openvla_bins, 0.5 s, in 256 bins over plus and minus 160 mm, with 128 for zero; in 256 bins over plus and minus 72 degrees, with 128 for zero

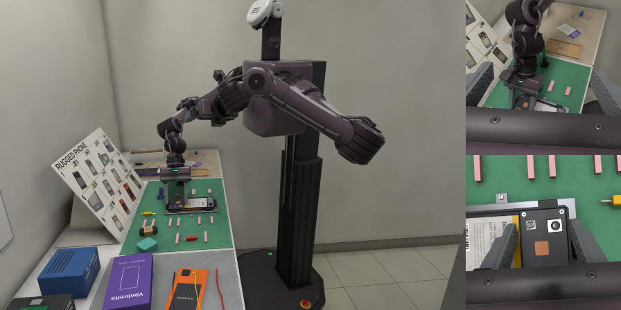R -206 167 1097, 6 98 -20, -99 4 -10, 58. L -85 -113 946, -43 16 89, 90 -2 43, 110. Base. Camera 562, 0 -94 -34

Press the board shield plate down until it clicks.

129 125 132 128 128 128 135 128 128 128 128 128 128 255 128 128 128
